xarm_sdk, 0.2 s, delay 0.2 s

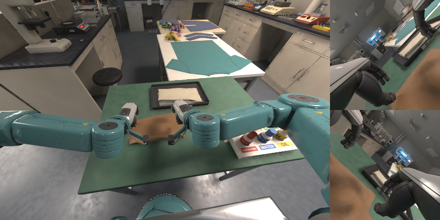R 470 -104 870, 34 0 -94, 94 10 34, 33, tips 15 23 124, 21 71 125, 4 72 125. L 482 80 871, 35 0 -94, -93 11 -34, 31, tips 15 -24 125, 21 -70 125, 4 -71 126. Base. Head -8 50. Camera 184 -11 1263, 64 -9 -77, -14 -99 0
right.set_servo_cartesian([470.3, -103.9, 870.3, 160.4, 2.0, 95.5])
right.set_gripper_position(296)
right.move_thumb(15.3, 23.0, 123.8)
right.move_index(21.0, 71.3, 125.4)
right.move_middle(4.1, 71.5, 125.1)
left.set_servo_cartesian([481.8, 80.0, 871.3, -159.9, 2.3, -95.9])
left.set_gripper_position(277)
left.move_thumb(15.3, -24.2, 124.5)
left.move_index(21.3, -70.4, 125.2)
left.move_middle(4.3, -70.6, 125.6)
base.move(0.0, 0.0, 0.0)
head.move(-8.0, 50.0)

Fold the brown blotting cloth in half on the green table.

right.set_servo_cartesian([470.2, -98.2, 845.8, 157.1, 2.6, 95.4])
right.set_gripper_position(224)
right.move_thumb(15.3, 26.8, 124.0)
right.move_index(20.9, 65.4, 125.5)
right.move_middle(4.1, 66.6, 125.5)
left.set_servo_cartesian([492.1, 78.1, 847.1, -156.9, 2.2, -95.8])
left.set_gripper_position(228)
left.move_thumb(15.3, -28.6, 123.8)
left.move_index(21.2, -66.9, 125.0)
left.move_middle(4.3, -67.1, 125.4)
base.move(-0.1, -0.2, 0.0)
head.move(-8.1, 50.0)
